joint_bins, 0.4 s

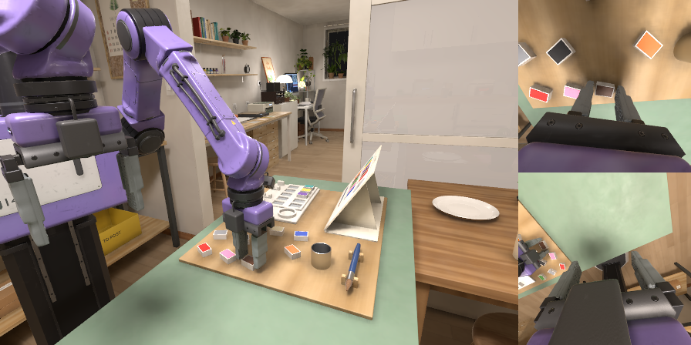R joints 135 12 62 81 104 103 -156, 489 -15 230, 0 0 -100, 0 -100 0, 94. L joints 147 -7 -3 107 24 -47 -83, 492 239 32, 0 0 -100, 100 2 0, 40. Torso joints 675. Base. Camera 846 -93 371, -66 69 -31, 73 68 -5

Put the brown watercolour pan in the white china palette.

128 128 128 128 128 128 128 255 127 128 128 127 128 129 128 109 128 128 128 128
